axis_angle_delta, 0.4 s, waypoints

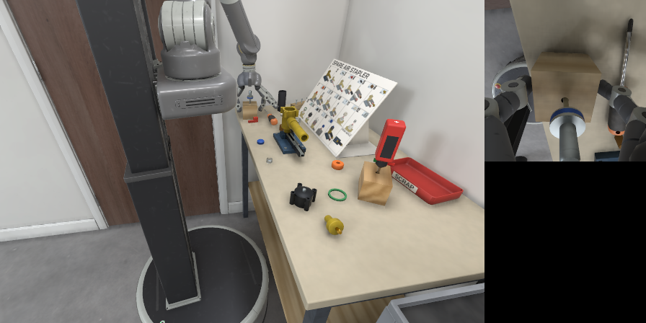R 351 413 869, 2 -1 -100, 96 -26 3, 82, tips 0 -54 176, 30 124 157, 0 51 178, -30 125 157. Base. Camera 2 -681 1295, 23 81 -54, 96 -28 -1

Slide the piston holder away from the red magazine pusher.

position: 0.0 0.0 0.0; rotation: 0.86 -0.49 0.11 0.1; gripper: 7.2; thumb: 0.0 0.5 0.0; index: 0.0 0.0 0.0; middle: 0.0 -0.5 0.0; ring: 0.0 0.0 0.0
base: 0.0 0.0 0.0
